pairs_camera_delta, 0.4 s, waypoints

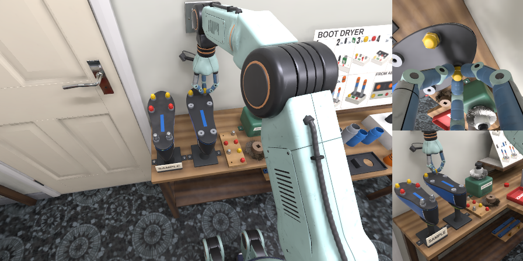R 34 -164 692, 1 61 79, 82 -45 35, 12, tips 0 -14 146, 12 7 145, -13 7 146. Base. Head -9 52. Camera 647, 0 -62 -79

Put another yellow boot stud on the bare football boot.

position x=+0 y=+1 z=+2 rotation rx=+0.1 ry=-2.1 rz=-2.6 grip=-2 thumb thumb_x=+0 thumb_y=-1 thumb_z=+0 index index_x=+1 index_y=+0 index_z=+0 middle middle_x=-1 middle_y=+1 middle_z=+0 | base forward=+0 left=+0 turn_left=+0.0
